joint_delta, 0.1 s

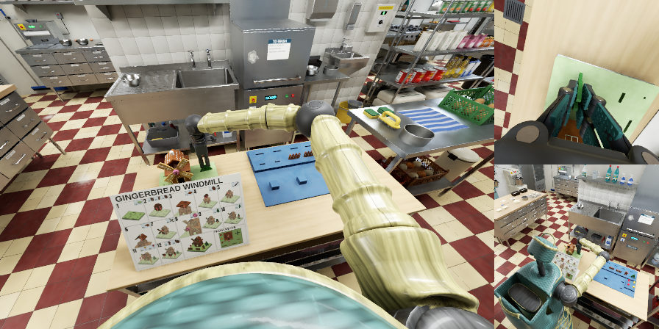R joints 92 11 73 78 96 75 -35, 808 120 919, -1 0 -100, -98 -18 1, 11. Torso joints 715. Base. Head -8 45. Camera 130 -11 1565, 70 -10 -71, -14 -99 0

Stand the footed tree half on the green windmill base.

R500500500500499500501511 E500500
